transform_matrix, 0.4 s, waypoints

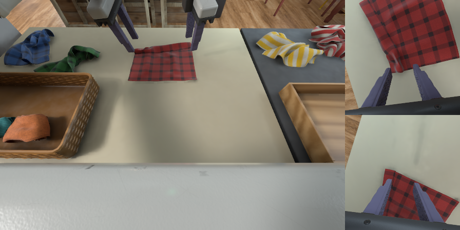R 631 -71 842, 24 2 -97, -93 -27 -24, 50. L 621 148 842, 20 -21 -96, -96 16 -23, 50. Base. Head 0 60. Camera 137 0 1144, 50 0 -87, 0 -100 0
right matrix: 0.271 -0.932 0.242 0.631 -0.962 -0.274 0.021 -0.071 0.047 -0.238 -0.970 0.842; gripper: 0.050
left matrix: -0.206 -0.959 0.196 0.621 -0.964 0.164 -0.210 0.148 0.169 -0.232 -0.958 0.842; gripper: 0.050
base: 0.000 0.000 0.000
head: 0.000 1.046

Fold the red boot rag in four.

right matrix: 0.554 -0.828 0.088 0.543 -0.832 -0.554 0.025 -0.071 0.028 -0.088 -0.996 0.832; gripper: 0.047
left matrix: -0.534 -0.843 0.055 0.537 -0.844 0.529 -0.089 0.143 0.046 -0.094 -0.995 0.832; gripper: 0.047
